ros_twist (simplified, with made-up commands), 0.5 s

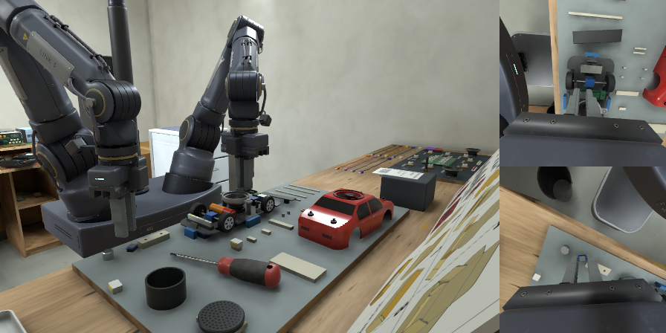R 355 -232 58, 0 0 -100, -51 86 0, 17. L 391 53 82, 1 -1 -100, 100 -2 1, 12. Base. Camera 881 -495 298, -64 74 -23, 76 65 -1

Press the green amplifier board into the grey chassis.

right_twist: {linear: {x: 0.000, y: 0.000, z: 0.000}, angular: {x: 0.00, y: 0.00, z: 0.00}}
right_gripper: {position: 0.017}
left_twist: {linear: {x: 0.000, y: -0.002, z: -0.026}, angular: {x: 0.00, y: 0.00, z: 0.00}}
left_gripper: {position: 0.000}
cmd_vel: {linear: {x: 0.000, y: 0.000}, angular: {z: 0.000}}
